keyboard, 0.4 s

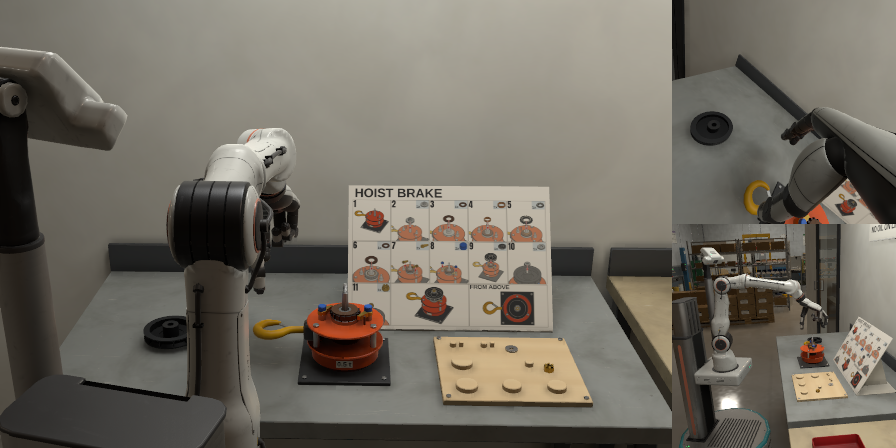R -147 646 1451, 1 100 0, -9 0 100, 121, tips 22 -4 176, 33 137 180, 9 138 178, -14 58 94, -30 55 85. Base. Camera 1648, 0 36 93, 100 0 0

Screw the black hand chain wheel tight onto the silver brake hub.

> a85 f40 w26 x1 thumb 0 -2 0 index -1 -4 0 middle 0 -1 0 ring 0 -1 -1 little 1 0 0
